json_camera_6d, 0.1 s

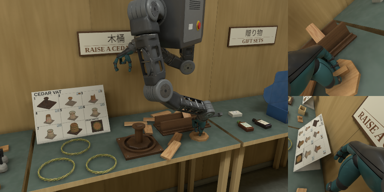R -128 -164 1431, 0 94 33, -96 -9 25, 67, tips 15 6 125, 24 88 125, 6 88 125, -10 40 66. L 326 218 1374, 1 94 33, 15 33 -93, 11, tips 15 -33 124, 23 -58 125, 6 -58 125, -10 -41 57. Base. Camera 692, -1 -94 -33
{"right": {"position": [-0.128, -0.164, 1.431], "rotation": [-0.265, 0.322, -0.909, -0.964, -0.092, 0.248], "gripper": 0.067, "thumb": [0.015, 0.006, 0.125], "index": [0.024, 0.088, 0.125], "middle": [0.006, 0.088, 0.125], "ring": [-0.010, 0.040, 0.066]}, "left": {"position": [0.326, 0.218, 1.374], "rotation": [0.988, -0.061, 0.140, 0.152, 0.329, -0.932], "gripper": 0.011, "thumb": [0.015, -0.033, 0.124], "index": [0.023, -0.058, 0.125], "middle": [0.006, -0.058, 0.125], "ring": [-0.010, -0.041, 0.057]}, "base": [0.000, 0.000, 0.000]}

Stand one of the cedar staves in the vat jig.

{"right": {"position": [-0.115, -0.139, 1.430], "rotation": [-0.238, 0.313, -0.919, -0.971, -0.087, 0.222], "gripper": 0.069, "thumb": [0.015, 0.005, 0.124], "index": [0.024, 0.089, 0.125], "middle": [0.006, 0.089, 0.125], "ring": [-0.010, 0.040, 0.066]}, "left": {"position": [0.324, 0.212, 1.370], "rotation": [0.988, -0.057, 0.142, 0.153, 0.329, -0.932], "gripper": 0.000, "thumb": [0.017, -0.053, 0.116], "index": [0.021, -0.048, 0.121], "middle": [0.005, -0.047, 0.120], "ring": [-0.010, -0.042, 0.056]}, "base": [0.000, 0.000, 0.000]}
